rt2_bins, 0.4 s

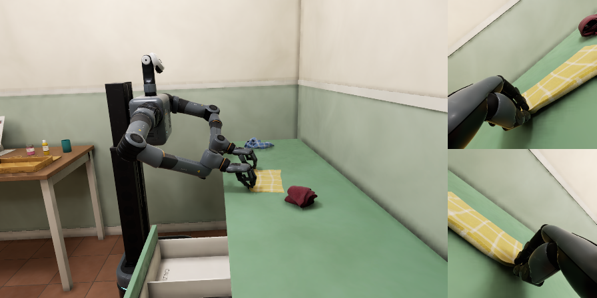R 531 -379 829, 43 -8 -90, 88 -18 44, 0, tips 16 32 123, 23 47 124, 6 47 123, -14 43 58. L 569 -140 828, 42 -8 -91, -89 17 -42, 0, tips 18 -42 123, 24 -57 123, 6 -50 125, -13 -42 57. Base. Camera 366 -1622 1338, 4 96 -26, 100 -5 -4

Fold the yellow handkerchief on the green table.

0 128 128 128 128 128 128 188 128 115 131 129 141 128 128 142 130 128 127 133 128 128 128 128 128 128 187 127 145 131 128 121 129 128 114 129 128 129 133 128 128 128
